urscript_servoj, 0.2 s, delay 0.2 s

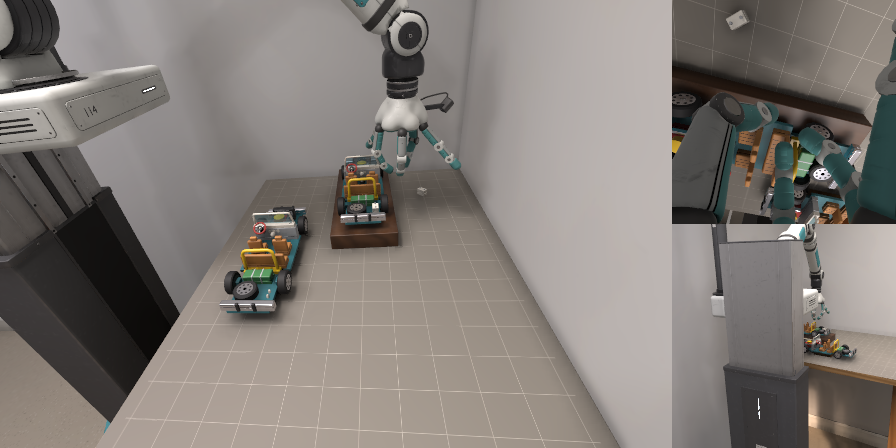R joints -8 57 79 3 45 138, 680 92 120, -2 3 -100, -68 -74 -1, 28, tips 0 -22 146, 112 -37 130, 13 18 146, -13 18 146, -113 -36 129. Torso joints 806. Base. Camera 571 -560 406, -6 84 -55, 99 0 -11
servoj([-0.1329, 0.9916, 1.3715, 0.0466, 0.7939, 2.4145])
rq_move(210)
set_thumb([0.000, -0.022, 0.146])
set_index([0.112, -0.037, 0.130])
set_middle([0.013, 0.018, 0.146])
set_ring([-0.013, 0.018, 0.146])
set_little([-0.113, -0.036, 0.129])
set_torso([0.806])
set_base([0.000, 0.000, 0.0000])

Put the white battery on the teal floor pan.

servoj([-0.2227, 1.2693, 0.9532, 0.0052, 0.9185, 2.7252])
set_little([-0.113, -0.036, 0.130])
